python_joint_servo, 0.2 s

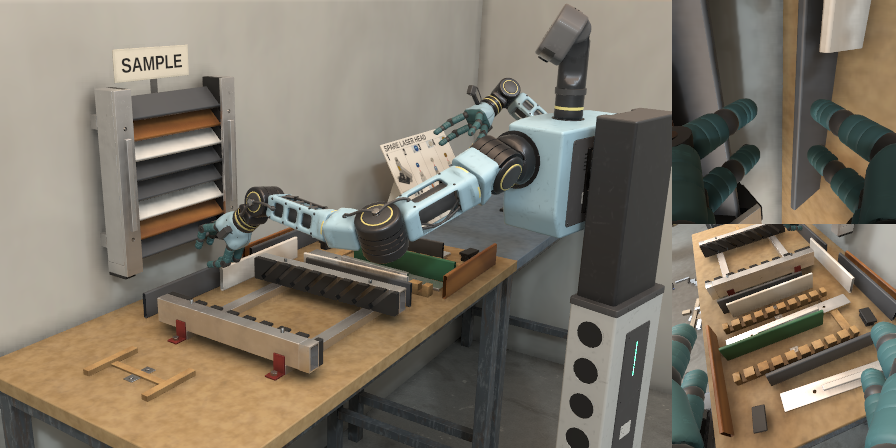R joints 44 47 -16 103 113 -87 56, 468 -149 322, 5 88 -48, 98 -13 -13, 112, tips 19 -66 131, 19 66 131, -19 66 131, -19 -66 131. L joints 21 64 -13 79 55 -46 12, 604 563 117, 72 17 -67, -65 -15 -74, 34, tips 19 25 131, 19 -25 131, -19 -25 131, -19 25 131. Torso joints 699. Base. Camera -804 1476 694, 70 -65 -29, -68 -74 1
right.servo_j([0.771, 0.827, -0.282, 1.806, 1.970, -1.520, 0.972])
right.gripper.move(0.112)
right.move_thumb(0.019, -0.066, 0.131)
right.move_index(0.019, 0.066, 0.131)
right.move_middle(-0.019, 0.066, 0.131)
right.move_ring(-0.019, -0.066, 0.131)
left.servo_j([0.358, 1.115, -0.235, 1.380, 0.961, -0.807, 0.218])
left.gripper.move(0.034)
left.move_thumb(0.019, 0.025, 0.131)
left.move_index(0.019, -0.025, 0.131)
left.move_middle(-0.019, -0.025, 0.131)
left.move_ring(-0.019, 0.025, 0.131)
torso.move(0.699)
base.move(0.000, 0.000, 0.000)

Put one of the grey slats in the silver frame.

right.servo_j([0.772, 0.826, -0.283, 1.805, 1.969, -1.521, 0.971])
left.servo_j([0.491, 1.006, -0.301, 1.214, 0.936, -0.784, 0.114])
left.move_thumb(0.019, 0.026, 0.131)
